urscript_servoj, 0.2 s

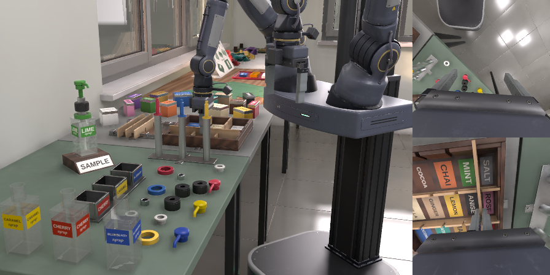R joints -15 49 -25 117 -4 16 46, 394 -211 50, 0 1 -100, 70 71 0, 4. L joints -4 16 -2 109 -23 58 15, 409 238 259, 0 0 -100, 0 100 0, 110. Torso joints 530. Base. Camera 1134 1141 495, -46 -84 -29, -87 49 0
servoj([-0.2578, 0.8473, -0.4382, 2.0443, -0.0642, 0.2866, 0.7979]) # right
rq_move(246) # right
servoj([-0.0732, 0.2761, -0.0370, 1.9069, -0.4037, 1.0104, 0.2628]) # left
rq_move(0) # left
set_torso([0.530])
set_base([0.000, 0.000, 0.0000])

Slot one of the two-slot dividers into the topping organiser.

servoj([-0.2343, 0.8899, -0.4256, 2.0334, -0.0592, 0.2474, 0.7948]) # right
rq_move(255) # right
servoj([-0.0731, 0.2772, -0.0370, 1.9052, -0.4034, 1.0116, 0.2625]) # left
